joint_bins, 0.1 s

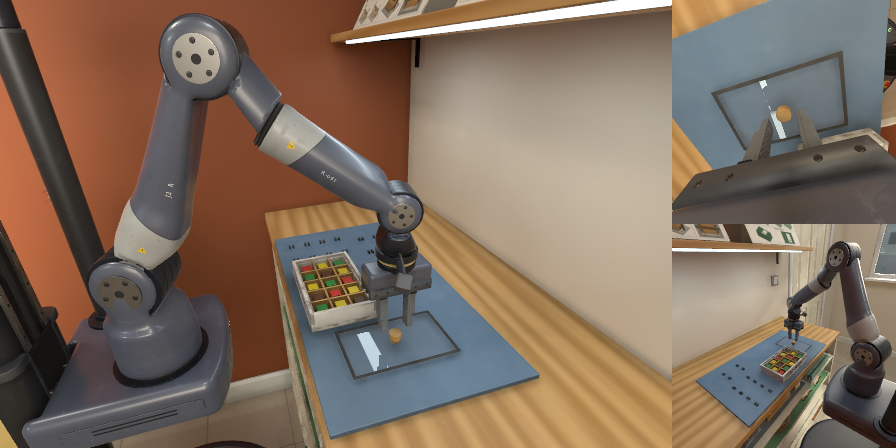R joints 15 34 92 0 53 76, 478 -108 63, 0 0 -100, -100 0 0, 36. Torso joints 498. Base. Camera 250 -600 509, 23 88 -42, 96 -27 -5

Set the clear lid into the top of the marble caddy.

128 131 129 128 124 128 83 128 128 128 128
